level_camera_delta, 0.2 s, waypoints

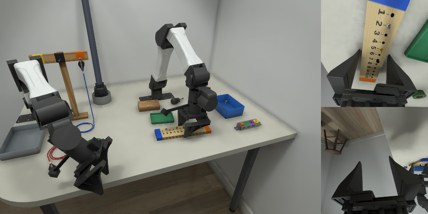R -169 484 362, 68 73 -7, -6 15 99, 75. L 97 521 652, 0 100 -1, -22 0 97, 75. Camera 536, 0 53 85, 100 0 0

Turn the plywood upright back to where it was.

R500500500500500500500 L500496499500500500500
